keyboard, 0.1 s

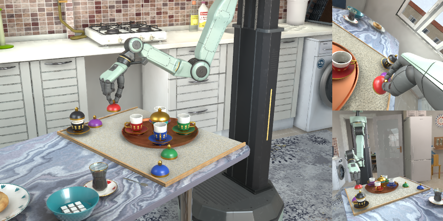R -234 554 1720, -4 100 -3, -75 -5 -66, 1, tips 19 41 148, 22 69 150, 8 54 76, -13 52 67. Base. Camera 671, 0 33 94, 100 0 0

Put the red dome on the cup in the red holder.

> d12 r6 s14 x1
